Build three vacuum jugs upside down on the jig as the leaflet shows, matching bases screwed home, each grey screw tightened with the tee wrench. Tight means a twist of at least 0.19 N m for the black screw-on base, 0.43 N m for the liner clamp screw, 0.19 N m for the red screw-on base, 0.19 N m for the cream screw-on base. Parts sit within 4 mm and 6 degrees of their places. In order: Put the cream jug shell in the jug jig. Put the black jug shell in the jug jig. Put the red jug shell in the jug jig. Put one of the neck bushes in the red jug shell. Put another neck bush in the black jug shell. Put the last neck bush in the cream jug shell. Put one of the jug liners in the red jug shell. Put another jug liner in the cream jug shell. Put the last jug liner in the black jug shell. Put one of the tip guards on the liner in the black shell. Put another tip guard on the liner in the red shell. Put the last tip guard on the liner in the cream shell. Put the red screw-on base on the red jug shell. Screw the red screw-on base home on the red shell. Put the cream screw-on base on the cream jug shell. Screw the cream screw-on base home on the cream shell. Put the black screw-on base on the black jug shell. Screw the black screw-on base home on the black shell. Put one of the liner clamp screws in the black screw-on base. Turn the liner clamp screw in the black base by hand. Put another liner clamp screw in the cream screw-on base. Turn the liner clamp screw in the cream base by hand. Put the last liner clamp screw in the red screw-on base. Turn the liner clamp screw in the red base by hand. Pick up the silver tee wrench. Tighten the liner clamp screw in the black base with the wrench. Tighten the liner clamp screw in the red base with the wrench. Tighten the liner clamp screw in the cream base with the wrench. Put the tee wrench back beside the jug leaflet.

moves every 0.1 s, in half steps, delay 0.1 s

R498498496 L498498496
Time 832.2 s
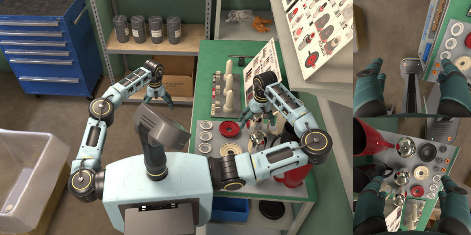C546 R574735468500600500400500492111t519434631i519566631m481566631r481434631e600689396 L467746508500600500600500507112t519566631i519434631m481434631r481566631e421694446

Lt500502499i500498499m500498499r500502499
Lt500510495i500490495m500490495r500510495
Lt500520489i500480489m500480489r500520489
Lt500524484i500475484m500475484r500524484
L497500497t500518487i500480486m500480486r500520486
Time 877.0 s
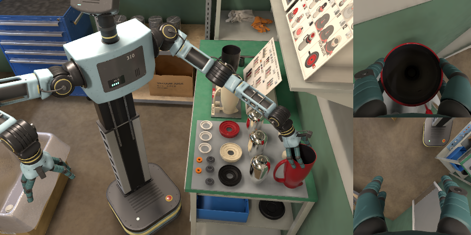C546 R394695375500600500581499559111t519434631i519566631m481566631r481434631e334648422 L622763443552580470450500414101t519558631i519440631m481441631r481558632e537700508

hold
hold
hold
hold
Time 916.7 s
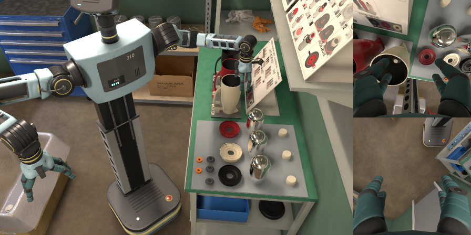C546 R394695375500600500581500559111t519434631i519566631m481566631r481434631e334648422 L575747548499600501513501401089t518553631i519447631m481447631r481553631e507704585

L567568394498444499500
L559584406498450496500
L549586421498458496500
L541576435498466496500
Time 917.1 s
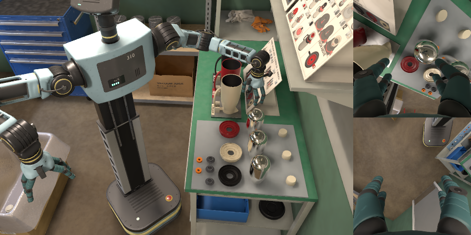C546 R394695375500600500581500559111t519434631i519566631m481566631r481434631e334648422 L586758531499600501543501410090t518553631i519447631m481447631r481553631e523701576

L531558453498474496500
L521540465498482496500
L511522480
hold
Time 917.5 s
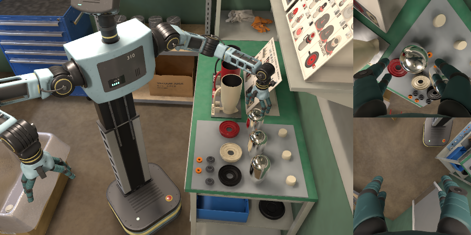C546 R394695375500600500581500559111t519434631i519566631m481566631r481434631e334648422 L591768523500600501556501417090t518553631i519447631m481447631r481553631e529703567

hold
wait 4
L497500500
hold
L496500502
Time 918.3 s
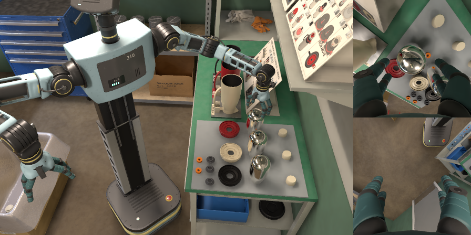C546 R394695375500600500581500559111t519434631i519566631m481566631r481434631e334648422 L591768522501600500556500417090t518553631i519447631m481447631r481553631e529704566

hold
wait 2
L499514502500498500500
L499530502
L497546500500496500500
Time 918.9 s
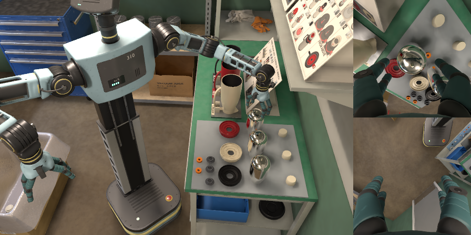C546 R394695375500600500581500559111t519434631i519566631m481566631r481434631e334648422 L591769522500600500556500417090t518553631i519447631m481447631r481553631e529704566

L499554502
L499552502e495524481
L499544502t500493500i500506500m500506500r500494500
Lt500487500i500512500m500512500r500488500
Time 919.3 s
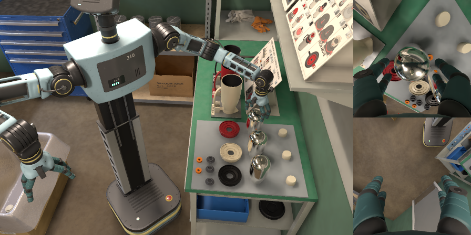C546 R394695375500600500581500559111t519434631i519566631m481566631r481434631e334648422 L591777522500600500558500418090t518553631i519447631m481447631r481553631e529707564

L497512500500502500500t500487500i500512500m500512500
Lt500489500i500512500m500512500r500489500
L499502502500504500500t500494500i500507500m500508500r500494500
Lt500483499i500524498m500525498r500478498
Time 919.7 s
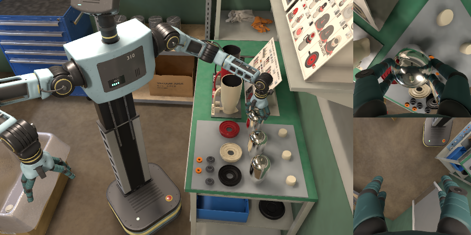C546 R394695375500600500581500559111t519434631i519566631m481566631r481434631e334649422 L591780522500600500557500418072t519544631i519455631m481455631r481544631e528708562

Lt500473496i500540492m500541492r500462492
Lt500470494i500543489m500544489r500459490
hold
Li500543489
Lt499472495
L497492503
L497476503
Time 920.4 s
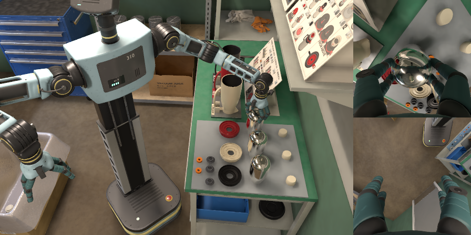C546 R394695375500600500581500559111t519434631i519566631m481566631r481434631e334648422 L591780522500600500556500417069t519542630i519457631m481456631r481542631e529708562

L497448503
L495416503
L478392508e494468542
L452380517e477472556
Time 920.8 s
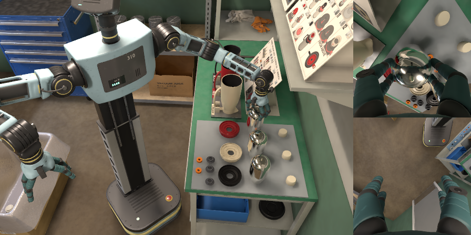C546 R394695375500600500581500559111t519434631i519566631m481566631r481434631e334649422 L591774522500600500556500417069t519542630i519457631m481456631r481541631e529706565

L427374525e458484564
L410372534
L403370542e445486564
L402368546e448468566
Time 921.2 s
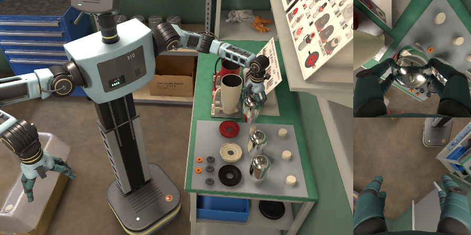C546 R394695375500600501581500559111t519434631i519566631m481566631r481434631e334649422 L582755525501600500556499417069t519542630i519457631m481456631r481541631e523703575

L405368549e454452566
L408366551e454460556
L408372559e450478542
L407378571e441470547
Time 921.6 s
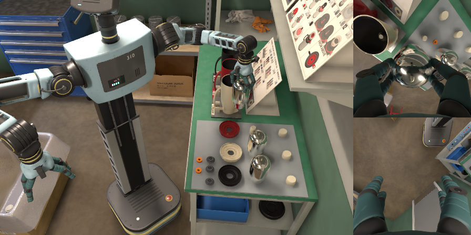C546 R394695375500600501581500559111t519434631i519566631m481566631r481434631e334648422 L567734533501600499556499417069t519542630i519457631m481456631r481541631e514698585

L411400592e417460556
L418426619e392454559
L437452640e378462550
L461472657e387474534
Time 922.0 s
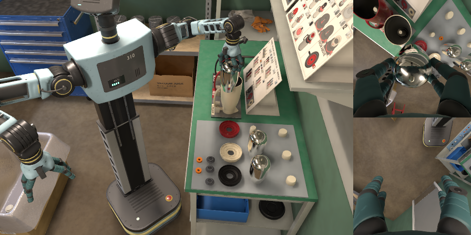C546 R394695375500600501581500559111t519434631i519566631m481566631r481434631e334648422 L553717546501600499556499417069t519542630i519457631m481456631r481541631e501693594

L492486664
L523494664
L547502660e486490504
L566510653e517490501
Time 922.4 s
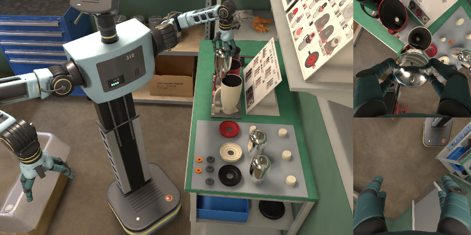C546 R393695375500600500581499559111t519434631i519566631m481566631r481434631e334649422 L550713571500600499556499417069t519542630i519457631m481456631r481541631e486690598

L573518641e535494498
L571526621e548496495
L562526595
L545522568i501543489m501543489r501460490e534500494
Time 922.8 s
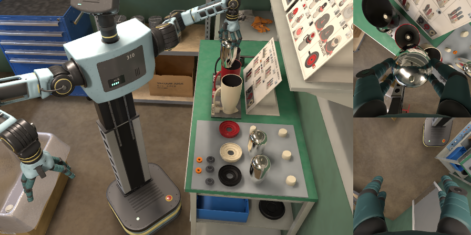C546 R394695375500600500581499559111t519434631i519566631m481566631r481434631e334648422 L561716593499600499556499417069t519542630i519457631m481456631r481541631e490689598

L528514541i501543489m501543489r501460490e524506493
L513506521i501543489m501543489r501460490
Li501543489m501544489r501460490
Li501543489m501544489r501460490
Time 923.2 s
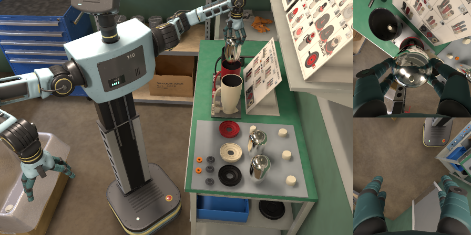C546 R394695375500600500581500559111t519434631i519566631m481566631r481434631e334649422 L567719602499600500556500417069t519542630i519457631m481456631r481541631e495689597

Li501543489m501543489r501460490
Li501543489m501543489r501460490
L497500500i502543489m502543489r502460490
L497508500500500497500i502543489m502543489r502460490
L497522500i502543489m502543489r502460490
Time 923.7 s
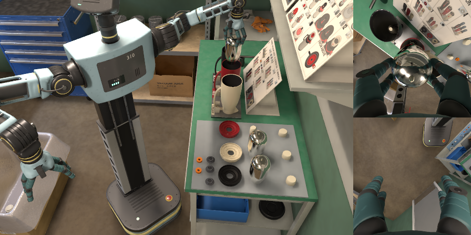C546 R394695375500600500581500559111t519434631i519566631m481566631r481434631e334648422 L567719603500600500556500417069t519542630i519457631m481456631r481541631e495689597

L500548500i502543489m502543489r502460490
L500574500i502543489m502543489r502460490
L499598502i502543489m502543489r502460490e484544484
L497612500i502543489m502543489r502460490e485558477
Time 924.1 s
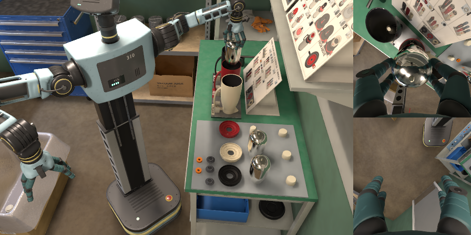C546 R394695375500600500581500559111t519434631i519566631m481566631r481434631e334648422 L568726603501600500556500417069t519542630i519457631m481456631r481541631e494691596

L498610499i502543489m502543489r502460490e488554477
L498598499i502543489m502543489r502460490e490542481
L498578499501500498500i502543489m502543489r502460490
L497562500i502543489m502543489r502460490
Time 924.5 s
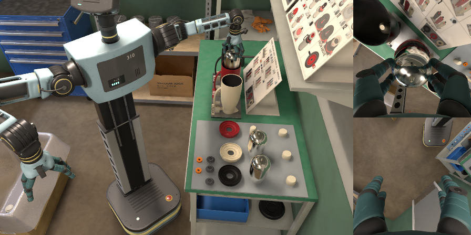C546 R394695375500600500581500559111t519434631i519566631m481566631r481434631e334648422 L568744603501600500556500417069t519542630i519457631m481456631r481541631e492699593

L497548500i502543489m502544489r502460490
L497538500t499479497i502533494m502534494r502469494
L497524500t500493500i501511500m501512500r501489500
L499510502500502500500t500501500i500499500m500499500r500501500
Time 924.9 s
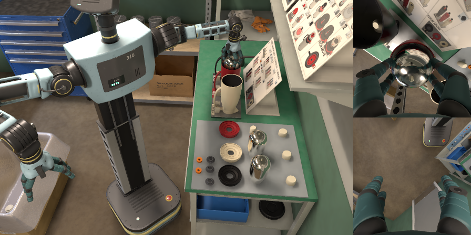C546 R394695375500600500581500559111t519434631i519566631m481566631r481434631e334648422 L567753603501600500556500417069t519542630i519457631m481456631r481541631e491702592

L500498500t500503500i500497500m500497500r500503500
L500488500t500503500i500497500m500497500r500503500
L498478499
L497472500t500502500i500499500m500501500r500502500
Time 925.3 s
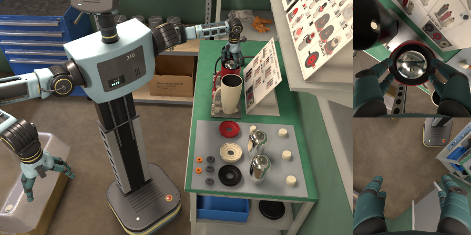C546 R394695375500600500581500559111t519434631i519566631m481566631r481434631e334648422 L568754603501600500555500417075t519545631i519454631m481453631r481544631e491702592

L497476500m500501500
hold
L500494500t499500501
hold
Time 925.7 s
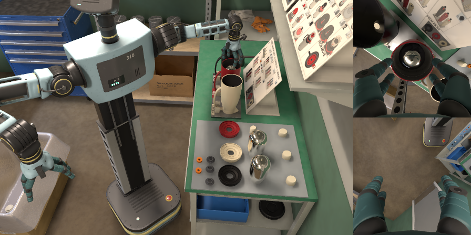C546 R394695375500600500581500559111t519434631i519566631m481566631r481434631e334648422 L567750603501600500555500417077t519546631i519453631m481453631r481546631e491701592

hold
hold
hold
L501494486t500507500i500494500m500494500r500507500
L505488463500498500500
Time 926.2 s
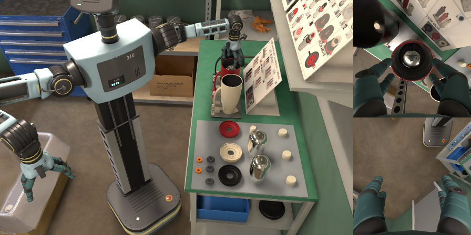C546 R394695375500600500581500559111t519434631i519566631m481566631r481434631e334648422 L567750603501600500555500417077t518546631i519453631m481453631r481546631e491701592

L511480424500494500500
L516478389500492500500e520518485
L522482360500490500500
L525488344500490500500
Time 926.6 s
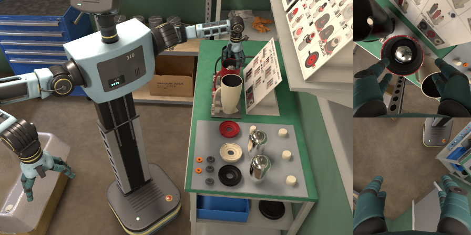C546 R393695375500600500581500559111t519434631i519566631m481566631r481434631e334648422 L569748593501600501557500418089t518553632i519448631m481448631r481552631e493702592

L527494338499490502500
L528496334497490500500
L527498335497490500500e574494476
L525500334497488500500e580486472
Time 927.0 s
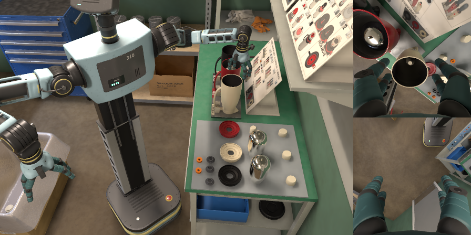C546 R394695375500600500581500559111t519434631i519566631m481566631r481434631e334648422 L573747568501600501562501421090t518553632i519447631m481448631r481552631e500705588

L524510336497488500500
L526520337497488500500
L526532340497490500500
L525540341497490500500
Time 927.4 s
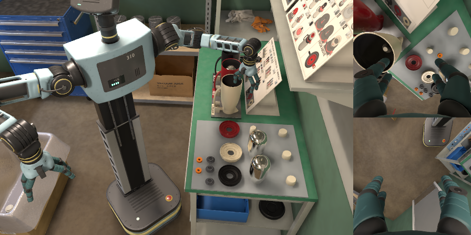C546 R394695375500600500581500559111t519434631i519566631m481566631r481434631e334648422 L578748541500600501567501426090t518553632i519447631m481448631r481552631e514703582

L525546344496490499500e588490422
L525548347497488497500e578502406
L527550348497488497500e563522389
L525550350497490497500e546540372
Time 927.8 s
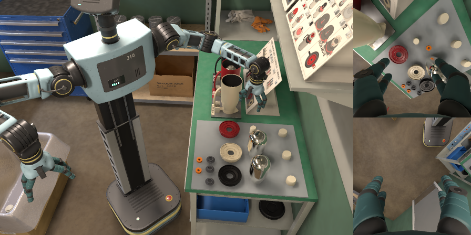C546 R394695375500600500581500559111t519434631i519566631m481566631r481434631e334648422 L582756515499600501571502429090t518553632i519447631m481448631r481552631e529701570

L524552361497492497500
L520550379497494497500
L513542409497494497500
L508532440
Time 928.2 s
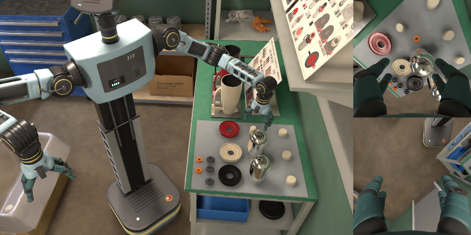C546 R394695375500600500581500559111t519434631i519566631m481566631r481434631e334649422 L586764493499600501575502433090t518553632i519447631m481448631r481552631e535707550

L504518467
hold
hold
hold
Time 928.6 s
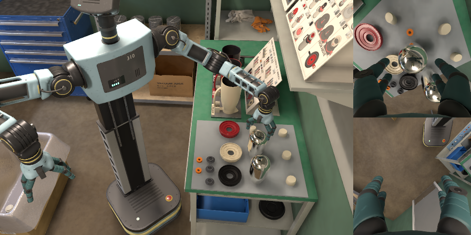C546 R394695375500600500581500559111t519434631i519566631m481566631r481434631e334649422 L587768485499600500576501435090t518553632i519447631m481448631r481552631e536709542

hold
L500514503500498500500
L500530503
L500546503500496500500
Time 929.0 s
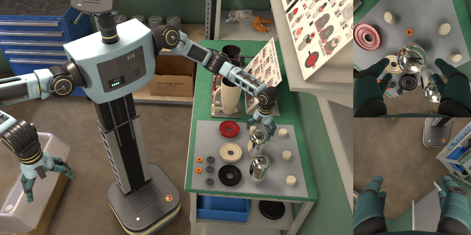C546 R394695375500600500581500559111t519434631i519566631m481566631r481434631e334649422 L587770485500600500576500435090t518553632i519447631m481448631r481552631e536709542

L499554502
L499552502
L497544503t500495500i500505500m500505500r500495500
L497528503t500489500i500511500m500511500r500489500
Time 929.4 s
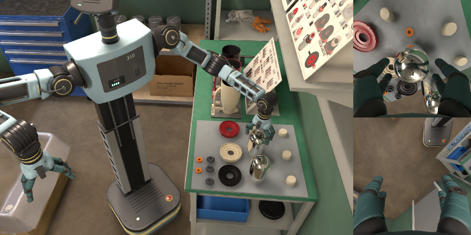C546 R394695375500600500581500559111t519434631i519566631m481566631r481434631e334649422 L587778485499600500577501436090t518553632i519447631m481448631r481552631e534711539

L499514502500502497500i500511500m500511500
Lt500489500i500511500m500511500r500489500
L499500502500504500500t500497500i500506500m500506500r500494500
Lt500486499i500523498m500523498r500477498
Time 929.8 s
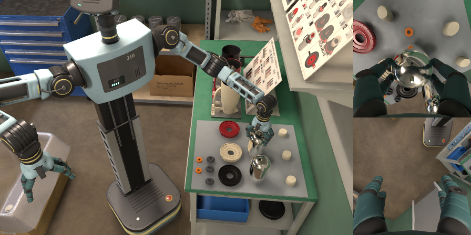C546 R394695375500600500581500559111t519434631i519566631m481566631r481434631e334649422 L587781485500600500577500436073t518544631i519455631m481456631r481545631e534712539

Lt500475496i500539492m500539492r500461492
Lt500472495i500544489m500543489r500456489
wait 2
L499482502
L497460503
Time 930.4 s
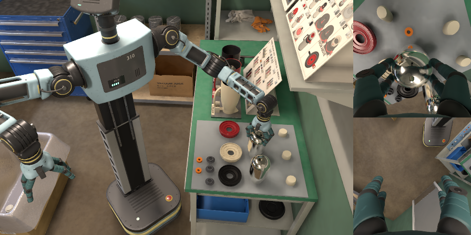C546 R394695375500600500581500559111t519434631i519566631m481566631r481434631e334649422 L587781485500600500576500435070t519542631i519456631m481457631r481543631e534712538

L498428506
L489406514e508482535
L468392536e502478567
L443390562500500500500e495470597
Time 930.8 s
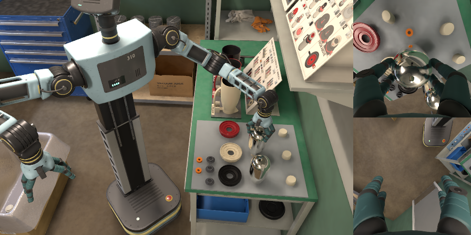C546 R394695375500600501581500559111t519434631i519566631m481566631r481434631e334649422 L587772485500600500576500435070t519542631i519456631m481457631r481543631e535710542

L424392583e486458621
L413392596e475452625
L412394604e463450620
L418394609e452454611
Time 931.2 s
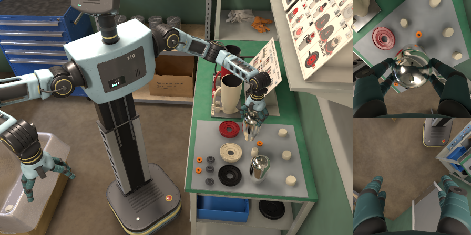C546 R394695375500600501581499559111t519434631i519566631m481566631r481434631e334649422 L577755496501600499576499435070t519542631i519456631m481457631r481543631e533704560

L429394615e444458602
L439394621e438458594
L448394626e433460585
L457392631e430468572
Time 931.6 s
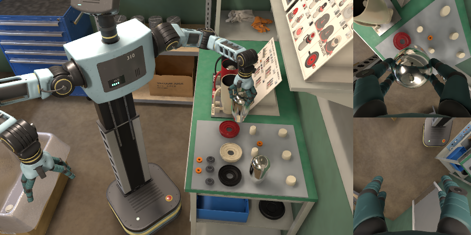C546 R394695375500600501581499559111t519434631i519566631m481566631r481434631e334649422 L565738514501600498576498435070t519542631i519456631m481457631r481543631e523699578

L468394637e430484556
L479402641e432476551
L493424650e431470549
L506448653e431464546
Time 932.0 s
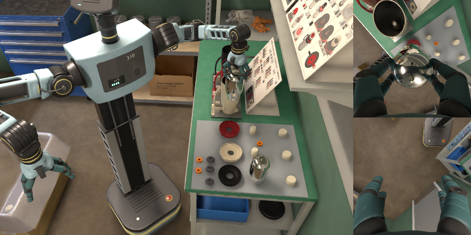C546 R394695375500600501581499559111t519434631i519566631m481566631r481434631e334649422 L559721535501600499576499435070t519542631i519456631m481457631r481543631e512695588

L515482645e436482533
L520508630e448496519
L517522599
L514522568
